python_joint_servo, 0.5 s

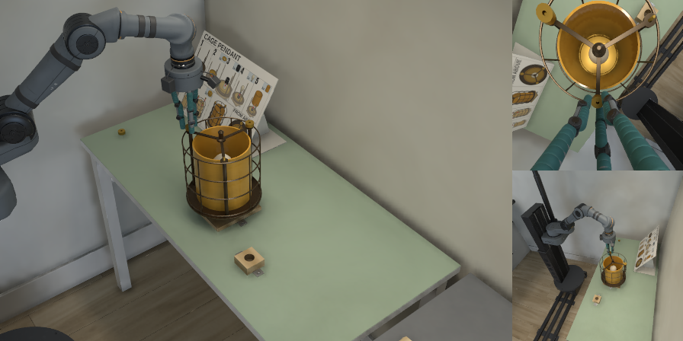R joints -8 24 41 64 -26 89 154, 651 -105 276, 1 -1 -100, -28 -96 0, 24. Torso joints 784. Base. Camera -99 -1427 1333, 46 62 -63, 80 -60 -1
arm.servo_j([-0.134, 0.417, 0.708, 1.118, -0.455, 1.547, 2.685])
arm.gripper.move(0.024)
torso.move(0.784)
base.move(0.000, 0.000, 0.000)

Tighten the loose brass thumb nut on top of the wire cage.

arm.servo_j([-0.138, 0.424, 0.710, 1.116, -0.455, 1.548, 2.733])
arm.gripper.move(0.034)
